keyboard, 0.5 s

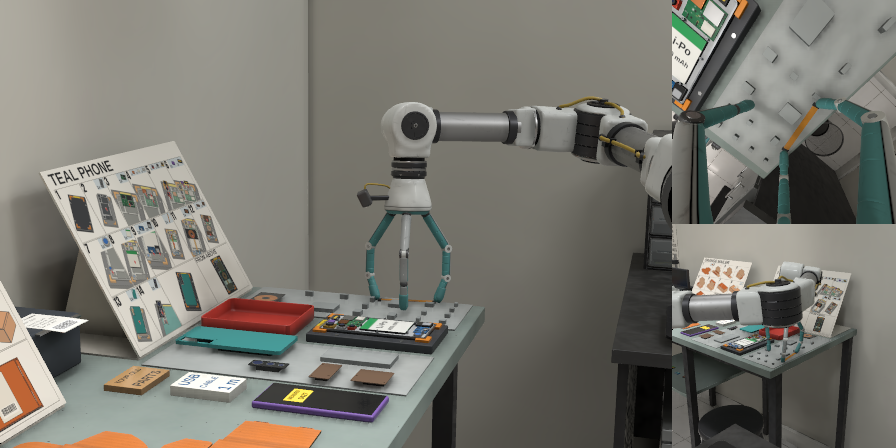R 120 460 1708, -1 99 -11, 14 11 99, 106, tips 0 -57 200, 53 31 199, -51 30 199. Base. Camera 476, 0 19 98, 100 0 0

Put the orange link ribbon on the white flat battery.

> x39 thumb 0 17 -2 index -19 -11 -1 middle 19 -12 -2
